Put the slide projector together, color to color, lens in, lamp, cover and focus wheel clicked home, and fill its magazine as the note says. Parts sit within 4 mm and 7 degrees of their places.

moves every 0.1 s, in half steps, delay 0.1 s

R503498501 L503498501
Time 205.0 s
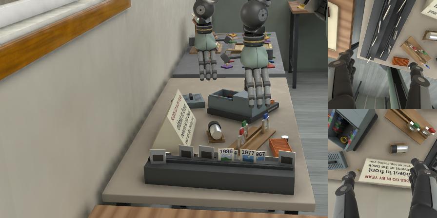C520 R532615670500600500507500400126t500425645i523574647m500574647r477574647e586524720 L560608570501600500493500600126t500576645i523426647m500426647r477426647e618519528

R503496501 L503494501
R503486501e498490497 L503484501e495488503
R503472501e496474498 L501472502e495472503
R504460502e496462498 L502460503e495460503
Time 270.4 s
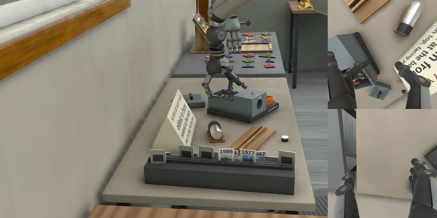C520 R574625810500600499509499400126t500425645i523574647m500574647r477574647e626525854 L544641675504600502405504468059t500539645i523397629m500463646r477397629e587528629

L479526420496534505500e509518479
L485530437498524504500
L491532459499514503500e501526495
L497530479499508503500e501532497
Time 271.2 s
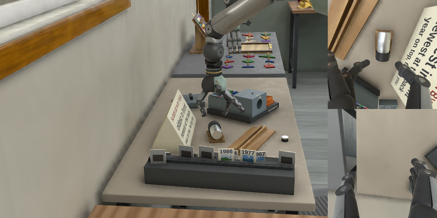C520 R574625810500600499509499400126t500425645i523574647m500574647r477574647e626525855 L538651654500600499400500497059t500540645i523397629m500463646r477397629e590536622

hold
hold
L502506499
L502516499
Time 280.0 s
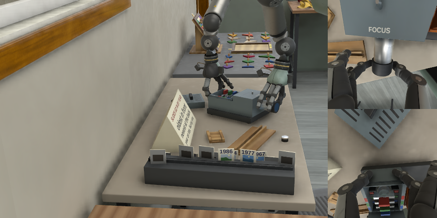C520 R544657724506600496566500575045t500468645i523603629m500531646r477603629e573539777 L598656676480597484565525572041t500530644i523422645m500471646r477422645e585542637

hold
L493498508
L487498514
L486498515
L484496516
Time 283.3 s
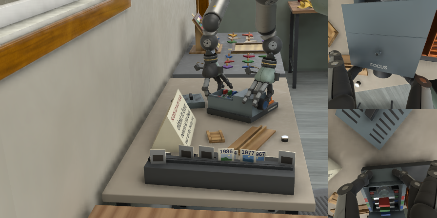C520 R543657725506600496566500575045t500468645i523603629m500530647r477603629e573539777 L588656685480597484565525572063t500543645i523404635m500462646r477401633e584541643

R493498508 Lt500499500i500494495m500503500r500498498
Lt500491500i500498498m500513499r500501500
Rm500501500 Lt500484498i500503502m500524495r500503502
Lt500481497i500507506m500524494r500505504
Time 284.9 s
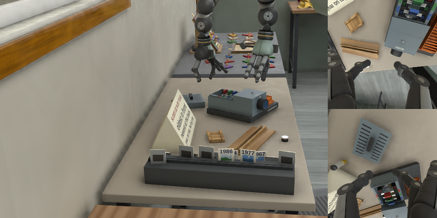C520 R536641739500600500583500556045t500468645i523603629m500531647r477603629e574528789 L585627676487598483549521585056t500538645i523400632m500464646r477398629e588515631

Li500498498
L495496480501486497500
R503498501 L480490437503456494500
R503500501 L467488402506430490500
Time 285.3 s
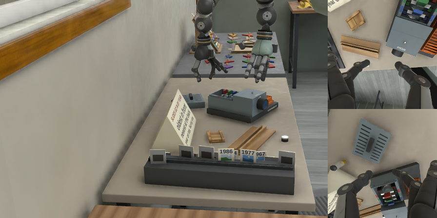C520 R536641739500600500583500556045t500468645i523603629m500531647r477603629e574528789 L584626673490598482542520589059t500539645i523398629m500463646r477398629e588515629

L460492382507418489500
L460496378507416489500
L460494378507416489500e557508419
L462494381508418491500
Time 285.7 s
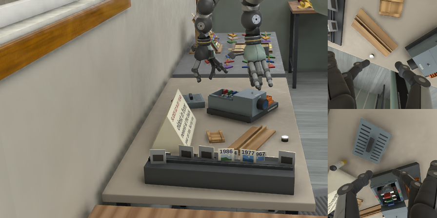C520 R536641739500600500583500556045t500468645i523603629m500531647r477603629e574528789 L576625648508599488483514598059t500539645i523398629m500463646r477398629e600516606

L461494379510418494500
L462494381512420498500
L463494378512418500500
L463496378513416502500
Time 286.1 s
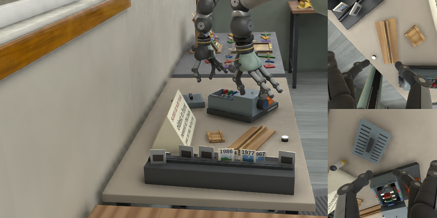C520 R536641739500600500583500556045t500468645i523603629m500531647r477603629e574528789 L567624622515599505428507570059t500539645i523398629m500463646r477398629e614519591

L464496380514416504500
L465496382512418505500e529516479
R502498503 L467498390511422503500
L473502409509434504500
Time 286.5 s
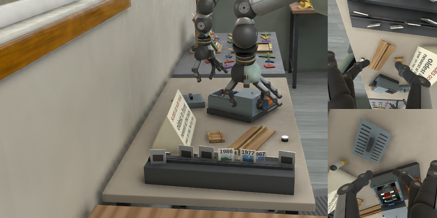C520 R536641739500600500583500556045t500468645i523603629m500531647r477603629e574528789 L558624596504597522401501513059t500539645i523398629m500463646r477398629e624524583

L482506436506454503500
L488508459504472502500
L494508485501488502500
L499504498
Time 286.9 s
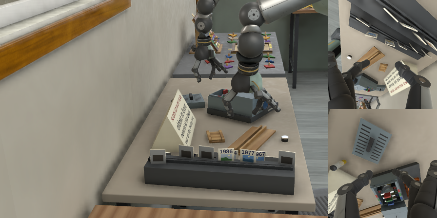C520 R536641739500600500583500556045t500468645i523603629m500531647r477603629e574528789 L554626583495596528402500482059t500539645i523398629m500463646r477398629e625528582

hold
L504498502500500500500
hold
hold
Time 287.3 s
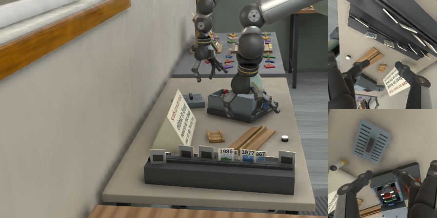C520 R536641739500600500583500556045t500468645i523603629m500531647r477603629e574528789 L554626583495596528402500481059t500539645i523398629m500463646r477398629e625528582

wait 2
L503496505
R502500503
hold
R502498503 L502498503
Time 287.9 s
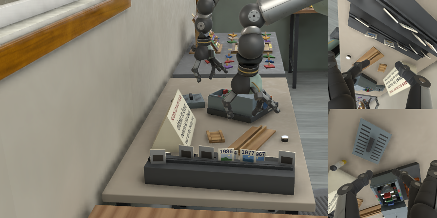C520 R536641739500600500583500556045t500468645i523603629m500531647r477603629e574528789 L554626583495596528402500482059t500539645i523398629m500463646r477398629e625528582

hold
hold
B505503500
B515509500
B526516500
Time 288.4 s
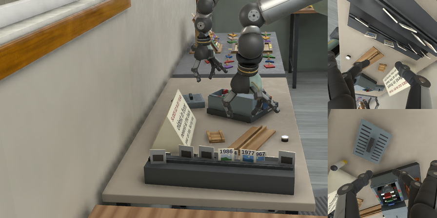C520 R535640739500600500583500556045t500468645i523603629m500531647r477603629e573528789 L553626583495596527402500482059t500539645i523398629m500463646r477398629e625528581

B535522500
B541525500
B544527500
B544527500
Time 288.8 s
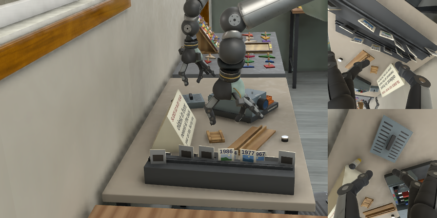C520 R519641727500600500583500556045t500468645i523603629m500531647r477603629e560529778 L537627571495596528402500482059t500539645i523398629m500463646r477398629e610529572

B541525500
B536522501
B527517500
B516510500
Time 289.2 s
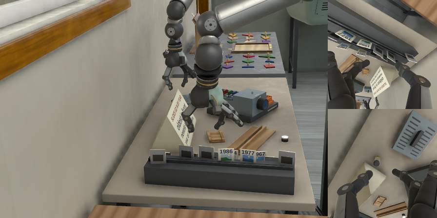C520 R503641715500600500583500556045t500468645i523603629m500531647r477603629e542528767 L521626559495596528402500482059t500539645i523398629m500463646r477398629e595528558

hold
hold
hold
hold
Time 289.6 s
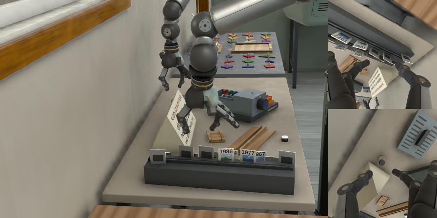C520 R501640714500600500583500556045t500468645i523603629m500531647r477603629e539528764 L519626557495596528402500482059t500539645i523398629m500463646r477398629e591528555

hold
hold
hold
hold
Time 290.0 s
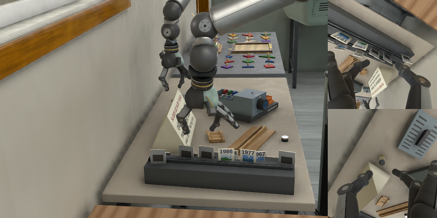C520 R500641713500600500583500556045t500468645i523603629m500531647r477603629e539528763 L518627557495596528402500482059t500539645i523398629m500463646r477398629e590528556

hold
hold
R502526503t500502500m500498500
R502552503t500504500m500495500
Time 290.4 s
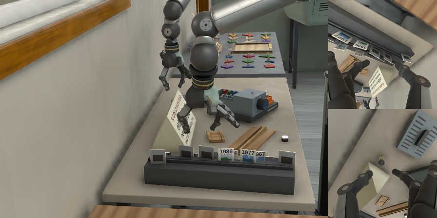C520 R501641713500600500583500556045t500468645i523603629m500531647r477603629e539528764 L519626557495596528402500482059t500539645i523398629m500463646r477398629e591528556

R502540503t500504500
Rt500504500m500495500
Rt500504500i500499501m500494499r500499501
Rt500512497i500496503m500482494r500496503
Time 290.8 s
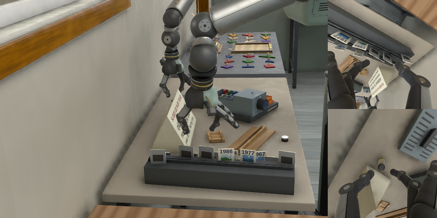C520 R500648714500600500583500556036t500472645i523603629m500525647r477603629e538533762 L518626557495596528402500482059t500539645i523398629m500463646r477398629e590528556

Rt500501500i500499500m500500501r500499500
Ri500501499m500505502r500501499
R501506502
R503516501498500501500t500498501
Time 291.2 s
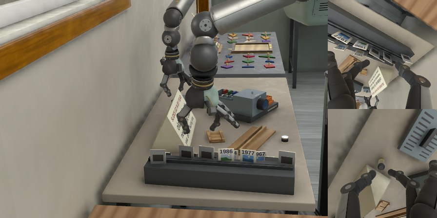C520 R501648714500600500583500556029t500475644i523602630m500522647r477602630e538533762 L519626557495596528402500482059t500539645i523398629m500463646r477398629e590528556

R503528501
R502538503
R504538502
R503526501
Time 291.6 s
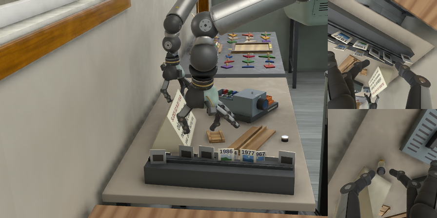C520 R500655714500600499583500556033t500474645i523603629m500524647r477603629e538537761 L519626557495596528402500482059t500539645i523398629m500463646r477398629e590528556

R501512502
R502502503
R504500502
hold
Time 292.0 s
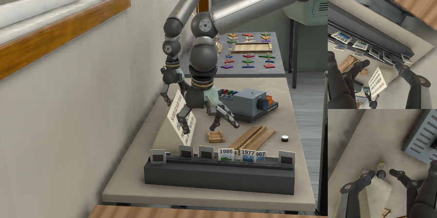C520 R501658713500600499583501556033t500474645i523603629m500524647r477603629e539540760 L519626557495596528402500482059t500539645i523398629m500463646r477398629e590528556

hold
Rt500504500m500496500
Rt500507500m500492500
Rt500510500m500494500
Rt500505500m500494500
Rt500505500m500495500
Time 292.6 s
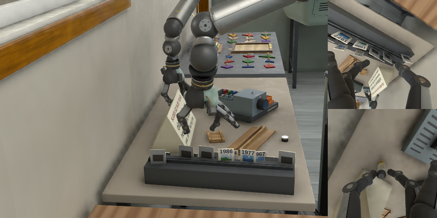C520 R500658713500600499583501556021t500479645i523603629m500519647r477603629e539540760 L519626557495596528402500482059t500539645i523398629m500463646r477398629e590528556

Rt500502499m500495498
Rt500506497i500495504m500489495r500495504
Rt500510496i500494505m500484493r500494505
Ri500494505r500494505
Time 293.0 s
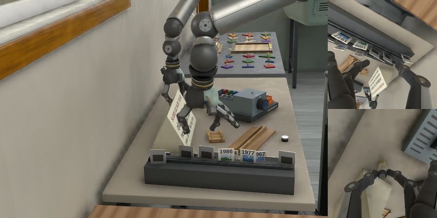C520 R501658713500600499583501556017t500482645i523602630m500516647r477602630e539540760 L519626557495596528402500482059t500539645i523398629m500463646r477398629e590528556

Rt500511496i500494505m500485494r500494505
Rt500510496i500494505r500494505
Ri500493505r500493505
Ri500493504r500493504
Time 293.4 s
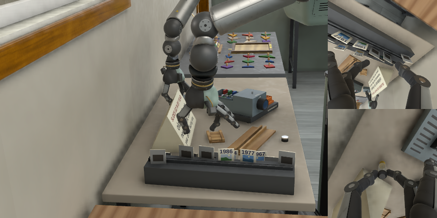C520 R500658713500600499583501556015t500483644i523594636m500516646r477594636e539540760 L519626557495596528402500482059t500539645i523398629m500463646r477398629e590528556

R501494502
R502488503i500494503r500494503
R502472503i500493504r500493504
R502452503
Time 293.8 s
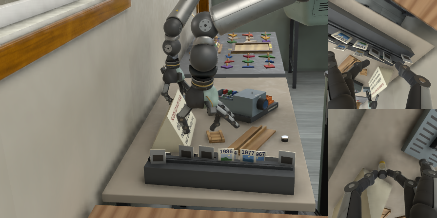C520 R501657713500600499583501556015t500483644i523586641m500516646r477586641e539539760 L519626557495596528402500482059t500539645i523398629m500463646r477398629e590528556

R503428501i500494503r500494503
R503404501
R511396503
R525400504500496500500e509432525
